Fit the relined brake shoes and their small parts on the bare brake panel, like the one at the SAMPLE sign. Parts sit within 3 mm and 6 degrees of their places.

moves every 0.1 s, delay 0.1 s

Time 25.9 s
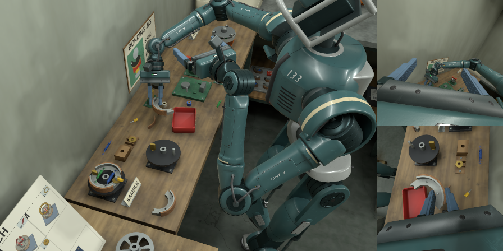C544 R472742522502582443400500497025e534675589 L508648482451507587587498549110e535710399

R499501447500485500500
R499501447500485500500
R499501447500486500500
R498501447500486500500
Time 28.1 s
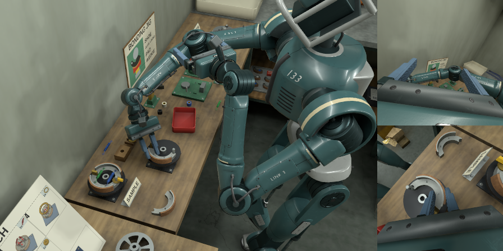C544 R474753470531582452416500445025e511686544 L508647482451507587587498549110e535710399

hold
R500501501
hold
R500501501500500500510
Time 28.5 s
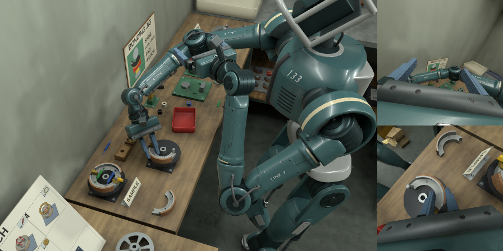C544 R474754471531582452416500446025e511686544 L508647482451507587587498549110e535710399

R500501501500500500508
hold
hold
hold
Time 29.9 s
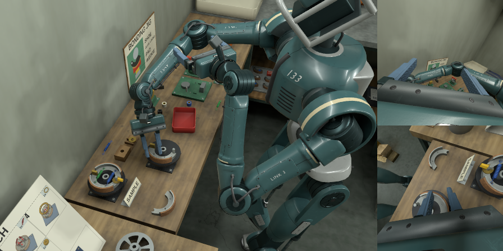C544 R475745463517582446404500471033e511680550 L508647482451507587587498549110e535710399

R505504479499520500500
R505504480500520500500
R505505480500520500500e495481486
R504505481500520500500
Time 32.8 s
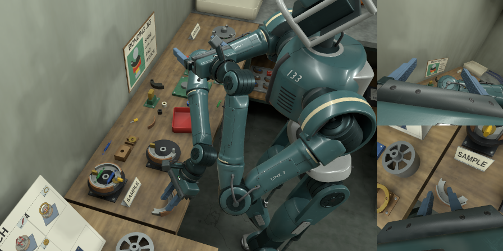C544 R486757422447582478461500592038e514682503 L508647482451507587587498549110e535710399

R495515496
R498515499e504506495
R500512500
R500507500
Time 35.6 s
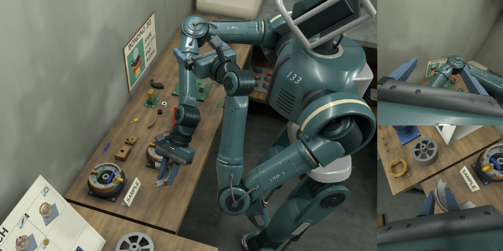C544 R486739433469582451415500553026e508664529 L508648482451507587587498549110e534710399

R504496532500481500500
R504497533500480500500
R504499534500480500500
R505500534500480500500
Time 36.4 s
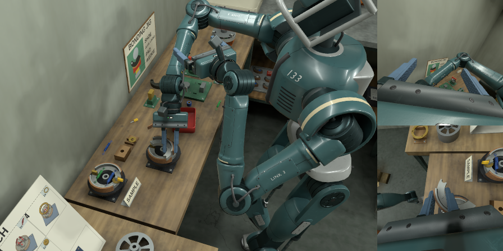C544 R489736461500582443400500499025e513666560 L508647482451507587587498549110e535710399

R505505534500480500500
R505507534500480500500
R504512532500480500500
R503516528500480501500
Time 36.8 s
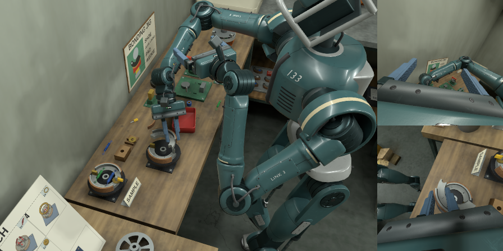C544 R491738476517582445404500470025e517672569 L508647482451507587587498549110e535710399

R503517519500484501500
R502515510501489500500
R501510504501494500500
R500504501500497500500
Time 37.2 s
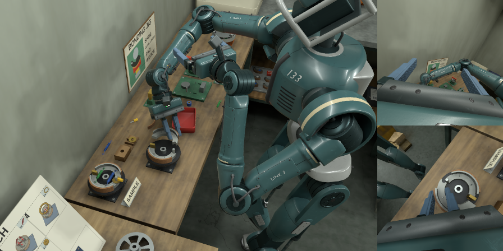C544 R492745484529582450414500450025e518677570 L508647482451507587587498549110e535710399

R499501501500499501500
R500500500
hold
hold
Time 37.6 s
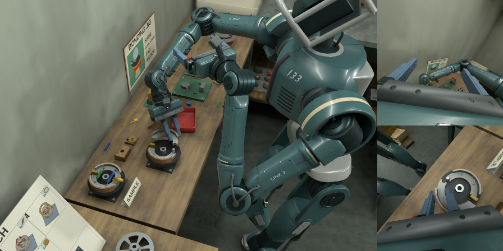C544 R492746485530582451415500447025e518678570 L508647482451507587587498549110e535710399

hold
R499509496500501500500
R498518493500502500500e496506491
R498519494500502500500
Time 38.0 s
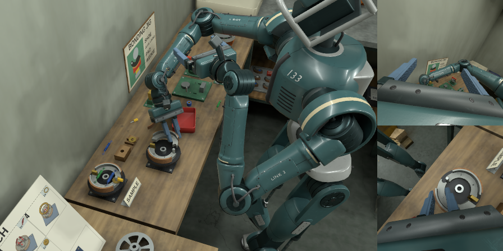C544 R492748484530582451415500448025e518678569 L508647482451507587587498549110e535710399

R498513497
R499507497
R499504497
R499502497
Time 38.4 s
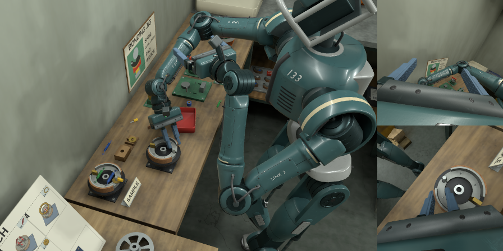C544 R491753482529582450414499449025e517681566 L508647482451507587587498549110e535710399

hold
hold
hold
R500500500500500500510
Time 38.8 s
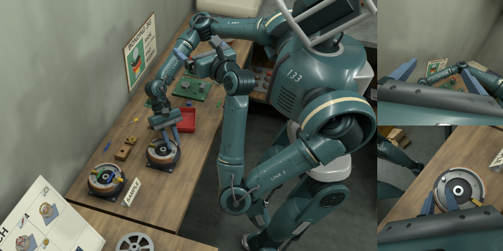C544 R491754481529582450414499449025e517681566 L508647482451507587587498549110e535710399

R500500500500500500508
hold
hold
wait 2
R501493500
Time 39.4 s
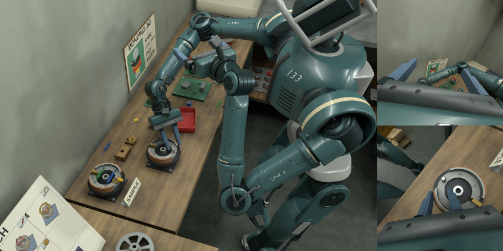C544 R491754481529582450414499449033e517681566 L508647482451507587587498549110e535710399

R500484500500501500500
R498476500500505500500
R496474500499509499500
R492477500499514499500
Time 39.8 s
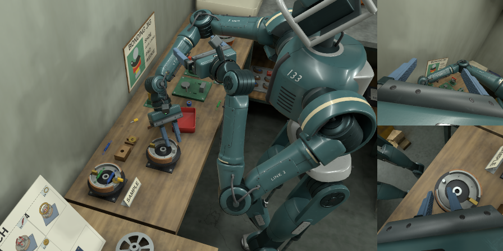C544 R491748481527582450412499452033e517678567 L508647482451507587587498549110e535710399

R489483499499517499500
R486488499499519500500
R483491500499519500500
R481494501499519500500
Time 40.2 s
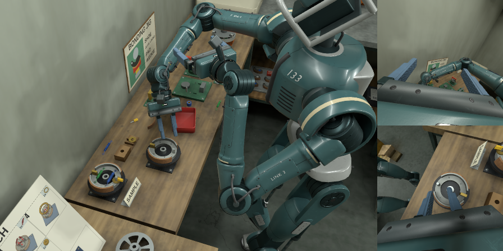C544 R487740481516581444404500473033e519674572 L508647482451507587587498549110e535710399

R481495501498519500500e502492504
R481496501498519500500e502490504
R480496501499519500500
R480498501499520500500
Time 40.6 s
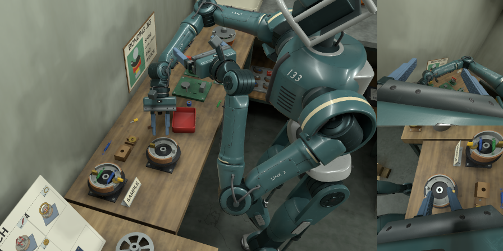C544 R479738481499580440400500501033e520671574 L508647482451507587587498549110e535710399

R480498501499519500500
R480499502499519500500
R480499502499519501500
R481500502499519501500
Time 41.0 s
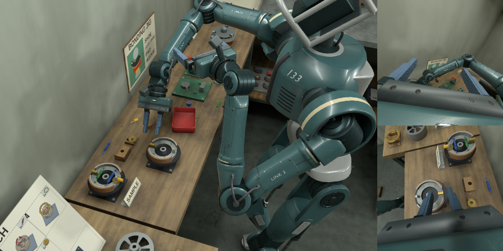C544 R470737482483579441404500528033e519667573 L508647482451507587587498549110e535710399

R480500503499519501500
R480500503499520500500
R480501503499520500500
R480502503499520501500
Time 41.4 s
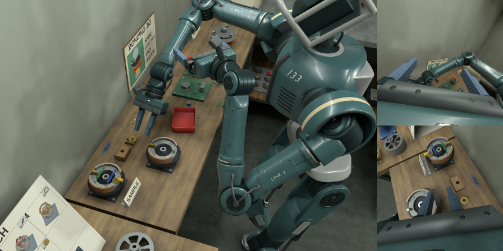C544 R462737483466578447415500553033e518662569 L508647482451507587587498549110e535710399

R481504503499519501500
R481504504499520501500
R482505504499520501500e495510491
R482506504499519501500
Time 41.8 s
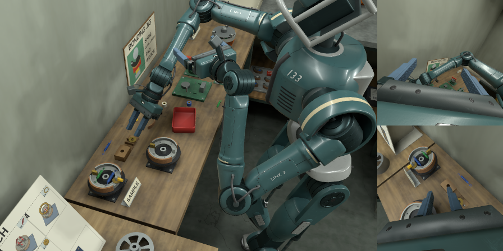C544 R454738484452577457434500575033e516663566 L508647482451507587587498549110e535710399

R483508504499519501500
R484509504499519501500
R485511504500520501500
R486511504500520502500
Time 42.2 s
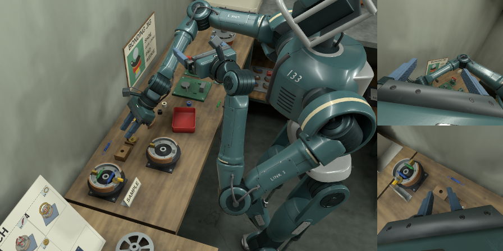C544 R447741486441575471457500590033e513669561 L508647482451507587587498549110e535710399

R488512504500519502500
R489513504500519501500e495512481
R490514503500519501500e495512478
R491515503500519502500e496513478
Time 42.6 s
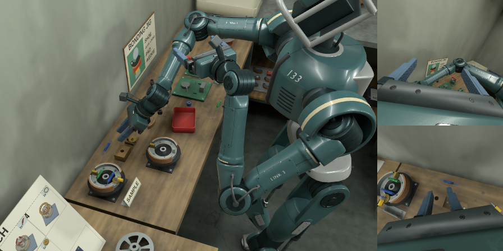C544 R441747488434574489484500599033e511675554 L508647482451507587587498549110e535710399

R492515504500519502500e497514477
R493515504500519501500
R495514504500518501500
R497512503500515501500
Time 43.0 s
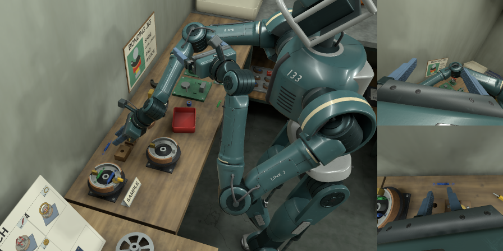C544 R438753489432573508512500599033e510681544 L508647482451507587587498549110e535710399

R498509502500511501500
R499505501501506501500
hold
R500500500
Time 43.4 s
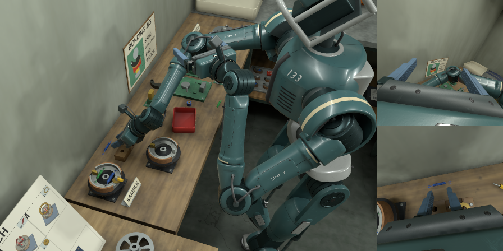C544 R437757490433572519528500596033e510685537 L508647482451507587587498549110e535710399

R500501500500500500500
hold
R500500500
hold
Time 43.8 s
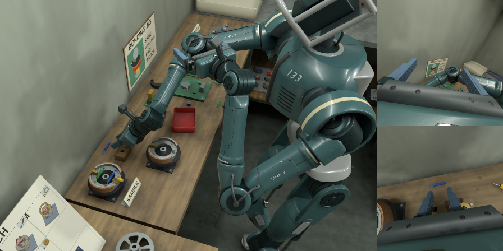C544 R437757490433572520528500596033e510685537 L508647482451507587587498549110e535710399

hold
R493502502500500500515
R487505503
R484507503500501500500
R485507503
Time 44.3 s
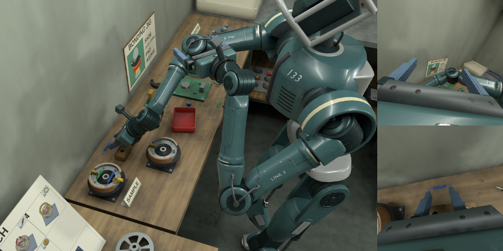C544 R433758491433572520529500596047e510686536 L508647482451507587587498549110e535710399

R485506504
R485507503499500500500
R489508502
R494508501
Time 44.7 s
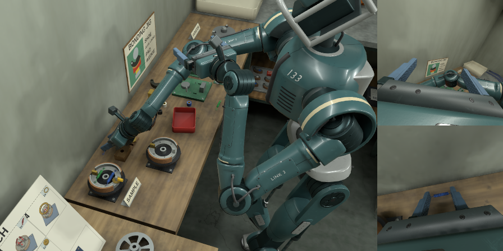C544 R427762492434572520530500596048e511689531 L508647482451507587587498549110e535710399

R497506501
hold
R500501499
hold
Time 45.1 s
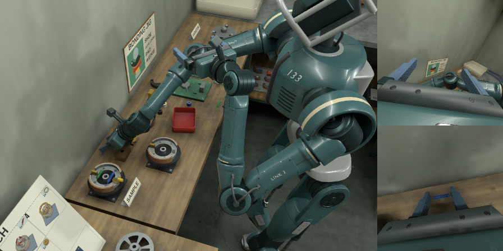C544 R426764493434572520529500596048e511691529 L508647482451507587587498549110e535710399

hold
hold
R500500500500500500487
hold
hold
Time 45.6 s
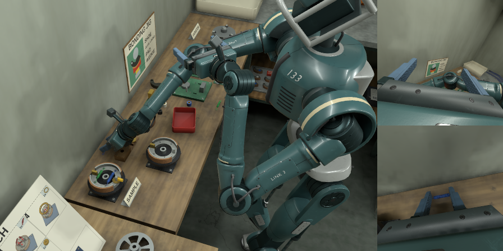C544 R426764493434572520529500596040e511691529 L508647482451507587587498549110e535710399

hold
hold
R500500500500500500494
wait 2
R502486500
R505472499
R515461496
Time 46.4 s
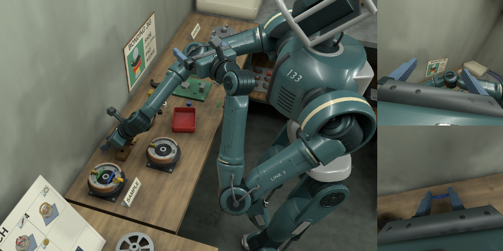C544 R427760492433572520529500596039e511690530 L508647482451507587587498549110e535710399

R528461493
R540468489e496475519
R548479487501501499500
R553490485
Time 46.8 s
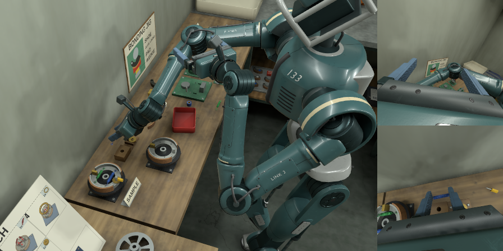C544 R439745489433572520529501596039e509680539 L508647482451507587587498549110e535710399

R554496485
R554499484500501500500
R554501485e499501493
R555502484
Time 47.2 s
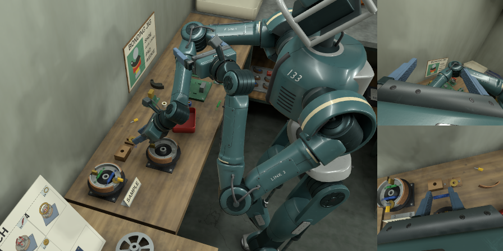C544 R462743483434572521530500595039e509678541 L508647482451507587587498549110e535710399

R553501485
R542500488
R530501491
R517501495
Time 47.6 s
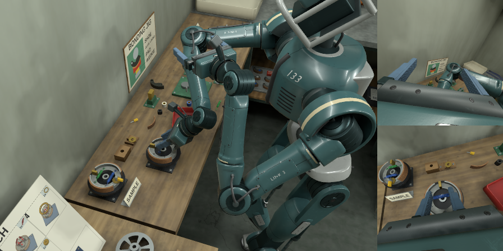C544 R481743477434572521530500595039e509679537 L508647482451507587587498549110e535710399

R508501497
hold
hold
hold
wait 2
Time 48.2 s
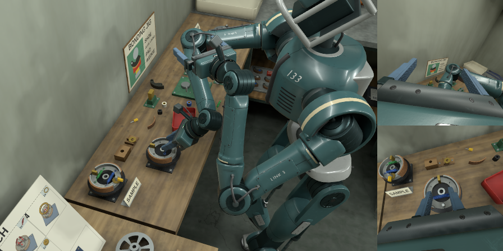C544 R484743476434572521530500595039e509680535 L508647482451507587587498549110e535710399

R499505500
R498510500
R499510500
R499508501
R500507500
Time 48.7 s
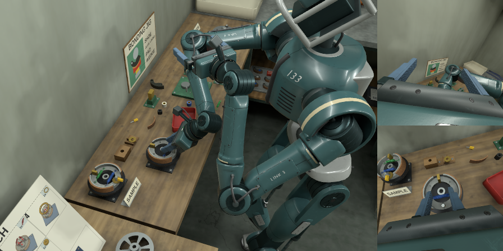C544 R484746476434572521531500595039e509682535 L508647482451507587587498549110e535710399

R500506500
R500504500
hold
hold
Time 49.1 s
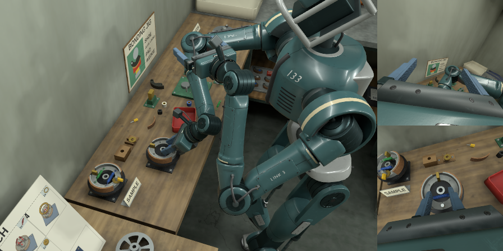C544 R484749476434572521530500595039e509683535 L508647482451507587587498549110e535710399

hold
R500500500500500500510
R500500500500500500504
hold
hold
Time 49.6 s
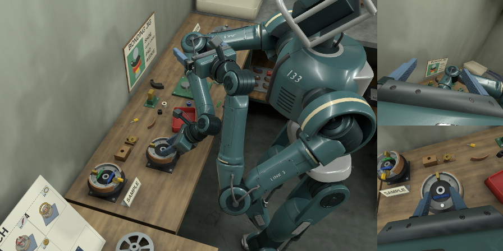C544 R484749476434572521530500595044e509683535 L508647482451507587587498549110e535710399

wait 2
R500494500
R500487500
R500484500
R500484500
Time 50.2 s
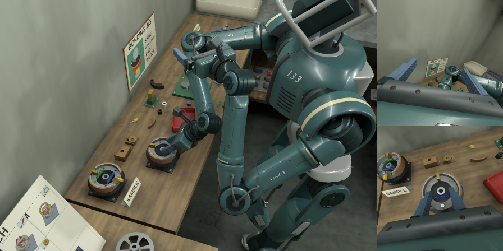C544 R484746476434572521530500595043e509682535 L508647482451507587587498549110e535710399

R500477500
R500470499e498482502
R500472499e498481502
R499478500
